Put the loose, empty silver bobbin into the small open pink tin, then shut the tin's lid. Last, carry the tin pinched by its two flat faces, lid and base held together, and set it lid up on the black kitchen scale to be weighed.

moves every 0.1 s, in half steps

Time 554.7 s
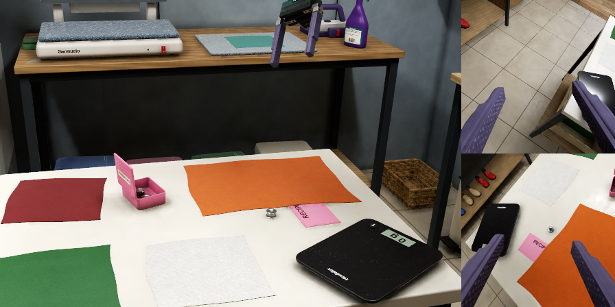C523 R532571543482568429428540557080e519481593 L649559434436563456428470563080e706519513

hold
R498500499
R493500496500502504500
R481502489501502510500
R469502481502504515500
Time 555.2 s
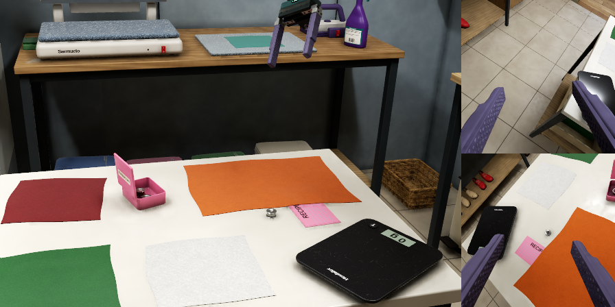C523 R530572542479568429427537558080e519481593 L649559434436563456428470563080e706519513

R458504477505506522500
R450504474508508526500
R446504469511510528500
R444504468514510527500
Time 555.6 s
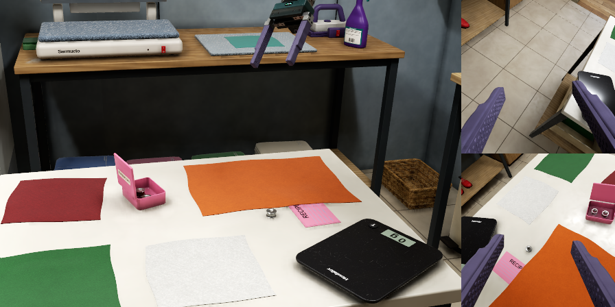C523 R521572536464567435426522563080e520484594 L649559434436563456428470563080e706519513

R448506466518508525500
R458506465521506520500
R469506462524502515500
R483504459525498508500
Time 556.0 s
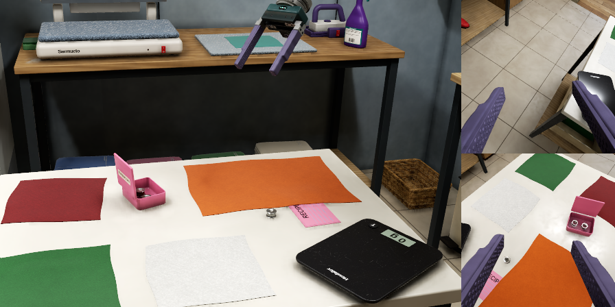C523 R513574529453570445426503567080e521491595 L649559434436563456428470563080e706519513

R495504455524492503500
R509502451523488497500e499532486
R521498450520482494500
R532494447518478490500
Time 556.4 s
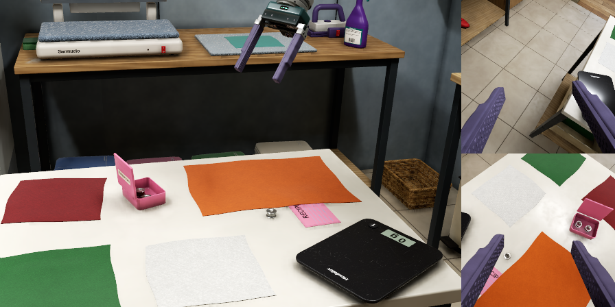C523 R515573520459578452421495561080e521497593 L649559434436563456428470563080e706519513

R540492450514474488500
R540488454510474487500
R537484459506476490500
R532486466503480490500
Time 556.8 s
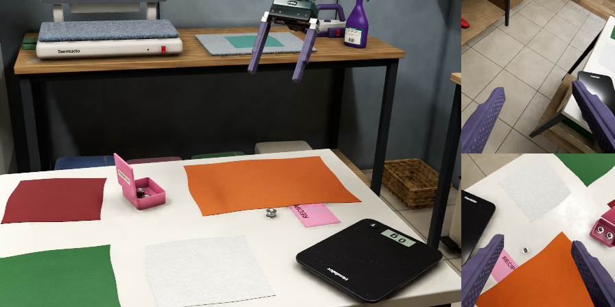C523 R521571512471583452413498548080e520500589 L649559434436563456428470563080e706519513

R525488475501484494500e501512494
R516492486500490496500
R508498495
hold
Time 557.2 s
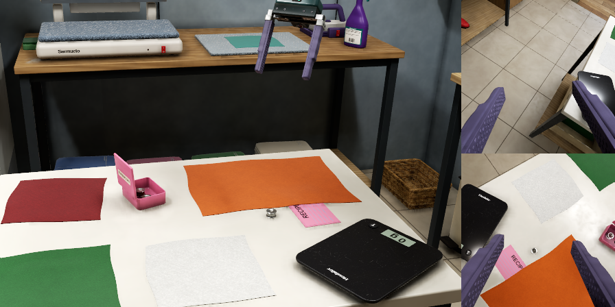C523 R525570509478584451409500542080e521502588 L649559434436563456428470563080e706519513

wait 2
R500502500 L500502500
R500510500e500510500 L500510500e500510500
R500520500e500520500 L500520500e500522500
R500532500e500532500 L500532500e500534500
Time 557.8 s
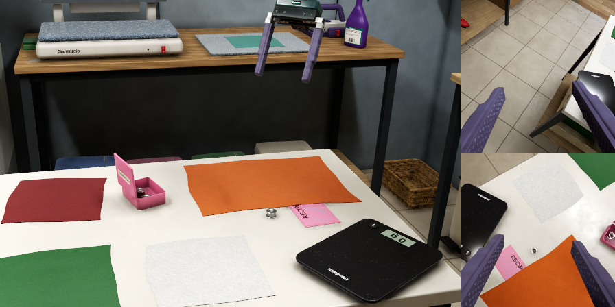C523 R525571509478584451409500542080e521504588 L649560434436563457428470563080e706521513

R500540500e500540500 L500540500e500540500
R500550500e500548500 L500550500e500546500
R500560500e503554499 L500560500e497552501
R500556500e503552499 L500556500e497550501
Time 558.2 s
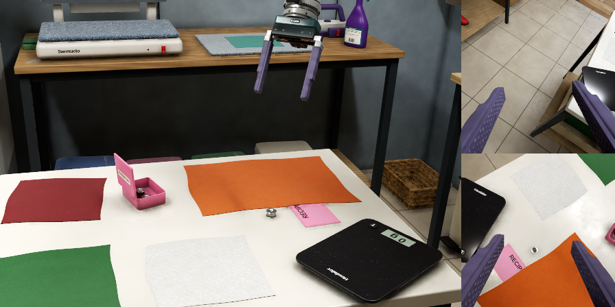C523 R525581509478584451409500542080e521513588 L649570434436563457428470563080e706530513

R500550500e502548501 L500548500e499546502
R500542500e499542502 L500542500e502544501
R500542500e500544500 L500544500e500546500
R500544500e500544500 L500546500e500546500
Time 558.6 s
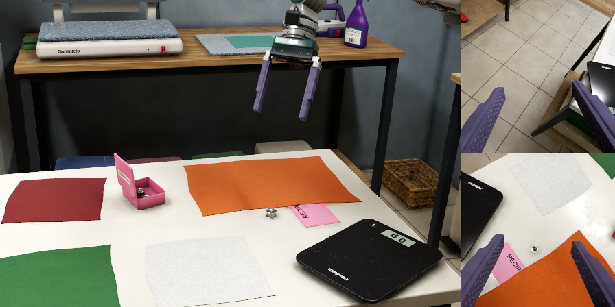C523 R525590509478584451409500542080e521522588 L649579434436563456428470563080e706538513

R500546500e500546500 L500546500e500544500
R500544500e500544500 L500544500e503544499
R500546500e500546500 L500546500e500546500
R500546500e500546500 L500546500e500546500
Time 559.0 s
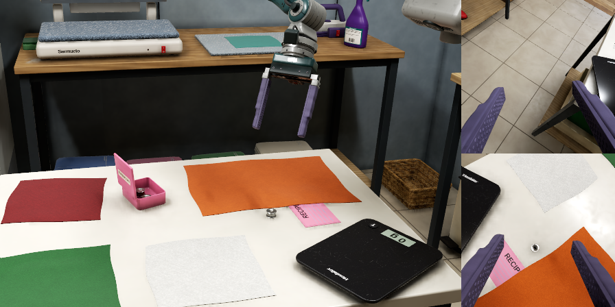C523 R525599509478584451409500542080e521530588 L649588434436563457428470563080e706547513

R500544500e500544500 L500544500e500546500
R500546500e500546500 L500546500e500546500
R500546500e500546500 L500548500e500546500
R500546500e500546500 L500546500e500546500
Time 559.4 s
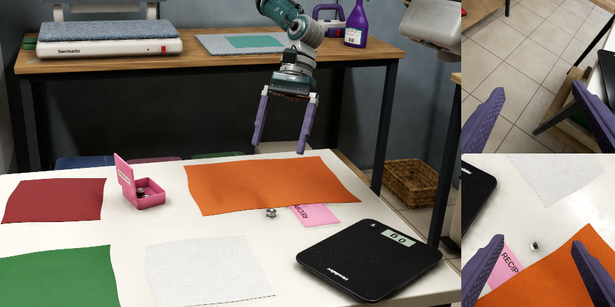C523 R525608509478584451409500542080e521539588 L649597434436563456428470563080e706556513

R500544500e500546500 L500544500e500546500
R500544500e500544500 L500542500e500546500
R500544500e500544500 L500544500e500544500
R500544500e500544500 L500546500e500544500
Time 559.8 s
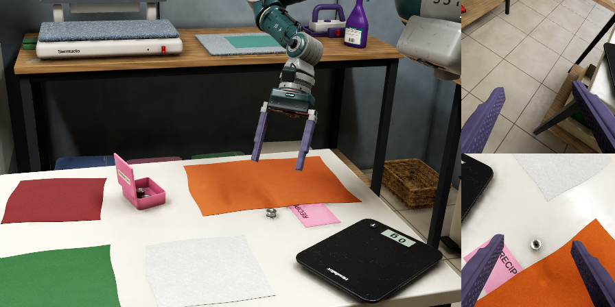C523 R525616509478584451409500542080e521548588 L649606434436563456428470563080e706565513

R500544500e500544500 L500544500e500544500
R500544500e500544500 L500544500e500544500
R500544500e500544500 L500542500e500544500
R500540500e500542500 L500540500e503542499
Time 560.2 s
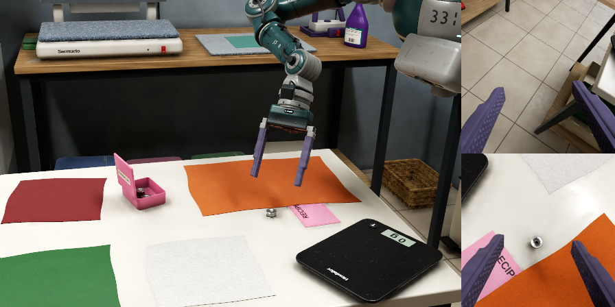C523 R525625509478584451409500542080e521556588 L649614434436563456428470563080e706573513

R500534500e497538501 L500534500e503540499
R500524500e497528501 L500524500e503532499
Re497516501 L500514500e503518499
R500504500 Le500506500
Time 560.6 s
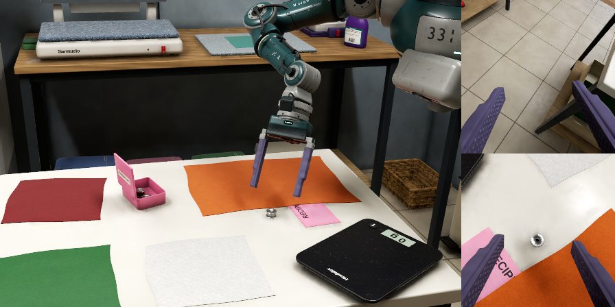C523 R525630509478584451409500542080e520562588 L649619434436563456428470563080e706579513

hold
hold
hold
hold
R498514496500500500460
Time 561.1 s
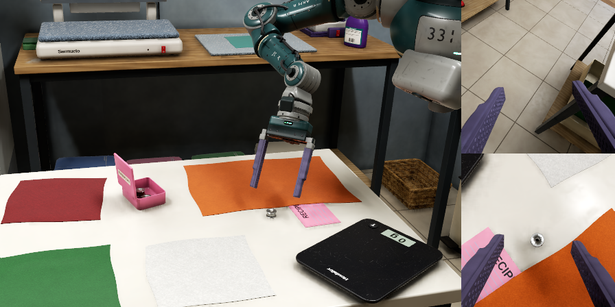C523 R525630509478584451409500542080e520562588 L649619434436563456428470563080e706579513

R495528492500500500460
R495542490500500500460
R496544488
R495540490500498500460
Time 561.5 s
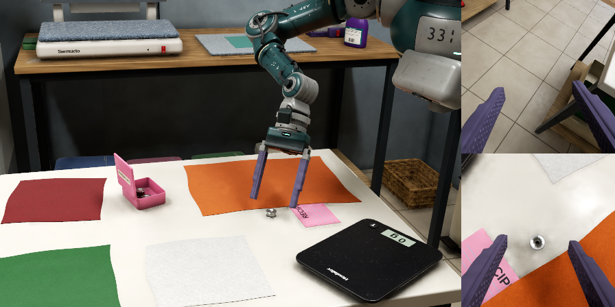C523 R524635507478584451409500542072e522567586 L649619434436563456428470563080e706579513

R495530492500498500460
R498516496500500500460 L500500500
R500506500500500500464
hold
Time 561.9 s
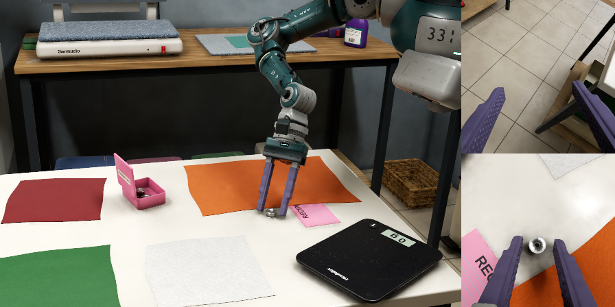C523 R524640506478584451409500541031e523570585 L649619434436563456428470563080e706579513

hold
hold
hold
hold
R500498500500500500493
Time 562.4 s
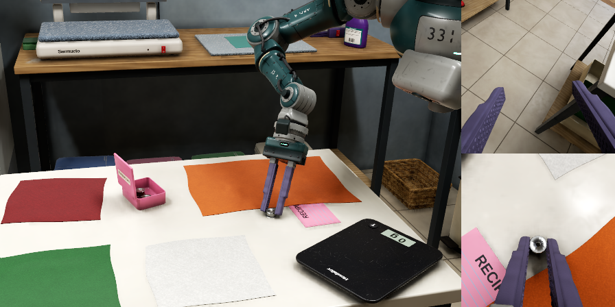C523 R524640506478584451409500541019e523569586 L649619434436563456428470563080e706579513

R498484499500502500504
R496468500
R485454502500504500500
R474450505500506500500
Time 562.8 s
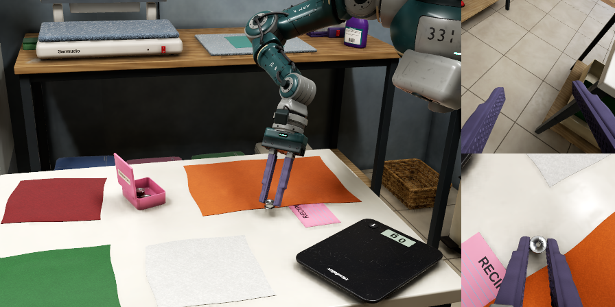C523 R522634506477584451409500542019e522566586 L649619434436563457428470563080e706579513

R450458509500512500500
R426472514500518500500
R395484518500524500500
R373490523501530503500
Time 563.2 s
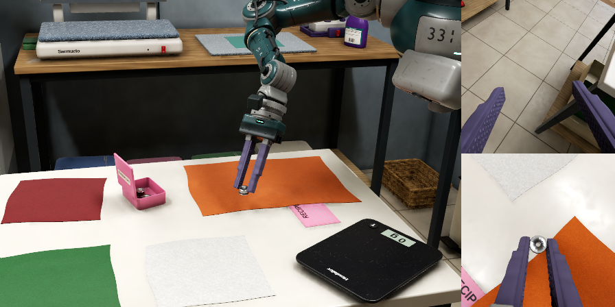C523 R510629509473584454414500551019e519558588 L649619434436563457428470563080e706579513

R360492527501532503500
R357490527499534502500
R357490527500534500500
R358492528500534500500
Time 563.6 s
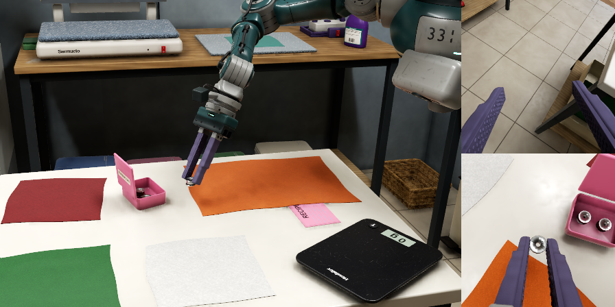C523 R479627514462584462429500571019e518556587 L649619434436563456428470563080e706579513

R368492525502532501500
R385494524501528503500
R412500517501522503500
R438508514501516503500
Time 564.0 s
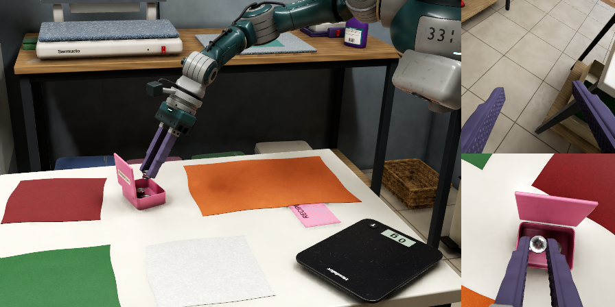C523 R460626518457584468441500581019e518561581 L649619434436563456428470563080e706579513

R465516507502510501500
R484520504
R496516500
hold
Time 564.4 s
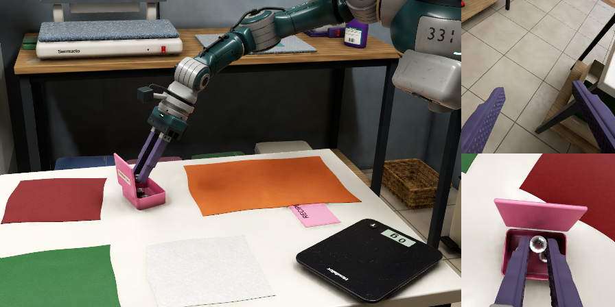C523 R455629519455584471445500583019e518564577 L649619434436563456428470563080e706579513

hold
hold
R498510499
R495520497
R494530494
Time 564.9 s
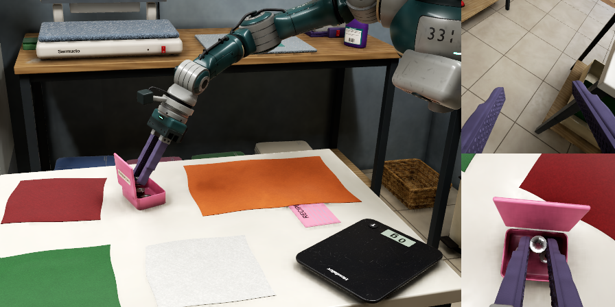C523 R455631519455584471445500583019e518565576 L649619434436563456428470563080e706579513

R493532493
R494530494
R497526498
R498520499
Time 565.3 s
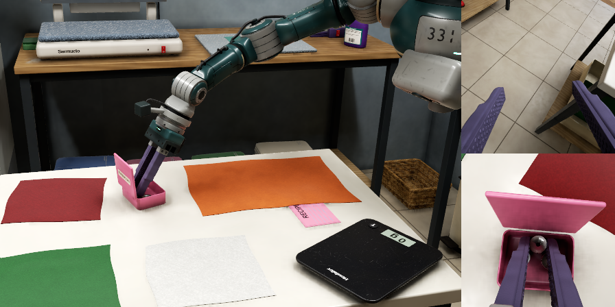C523 R454637518455584471445500583019e519568572 L649619434436563456428470563080e706579513

R498516499500500500510
R498510499500500500506
R500504500
hold
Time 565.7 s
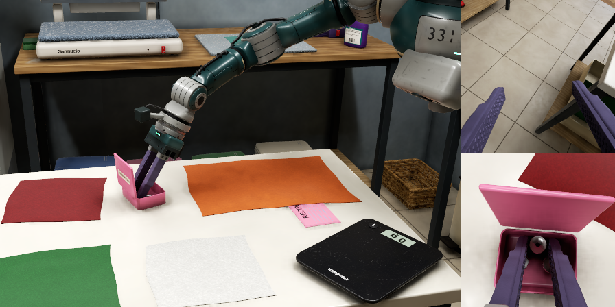C523 R454639517455584471445500583024e519569570 L649619434436563456428470563080e706579513

R500498500
R502486501
R505468503
R507444507499500502500
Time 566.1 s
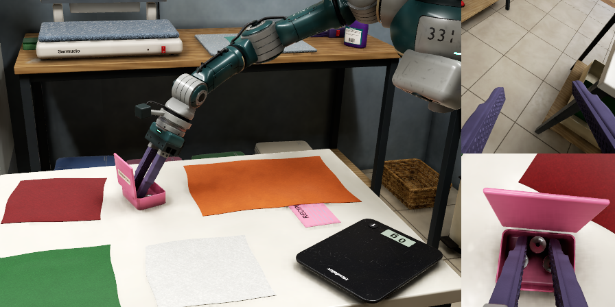C523 R454636518455584471445500583025e519568572 L649619434436563456428470563080e706579513

R512426507497500505500
R510414506494500506500
R510416506493500507500
R505434503494498506500
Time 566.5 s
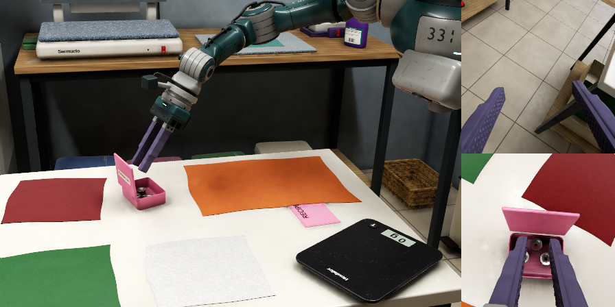C523 R456623519452582469445500584025e517559582 L649619434436563457428470563080e706579513

R506456501497498505500
R503478499
hold
hold
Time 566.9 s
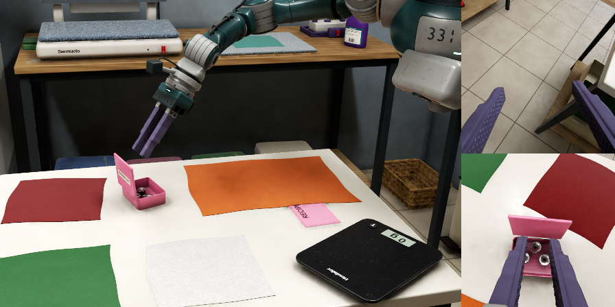C523 R457615519450580467444500583025e517556584 L649619434436563456428470563080e706579513

R486498492499500502500
R468496480498500503500
R445492464496500507500
R431490456493502507500
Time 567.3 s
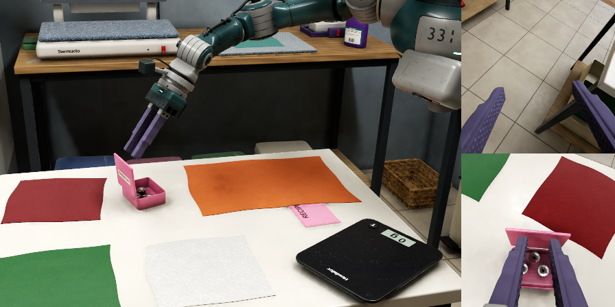C523 R451615516448578466444500583025e517559579 L649619434436563456428470563080e706579513

R435494456
R447504463496500507500
R465524476
R476540485499500506500
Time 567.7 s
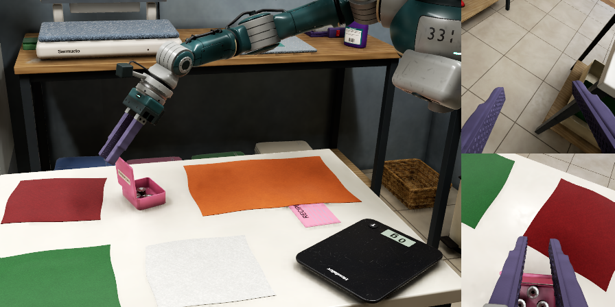C523 R442614509446576464445501583025e517564566 L649619434436563456428470563080e706579513

R489542495499500506500
R499532502497500505500
R513516513497500505500
R526502518
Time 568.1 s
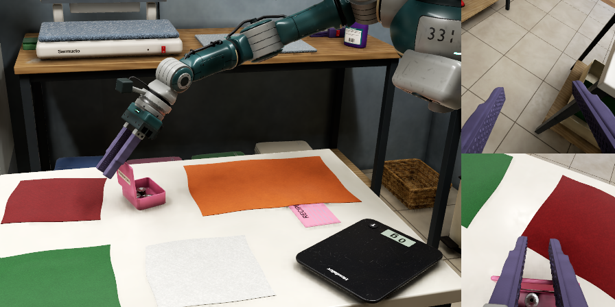C523 R441622509443573462445500583025e518566565 L649619434436563456428470563080e706579513

R535494524498500503500
R538494526498500503500
R540498527498500503500
R542504528498500503500
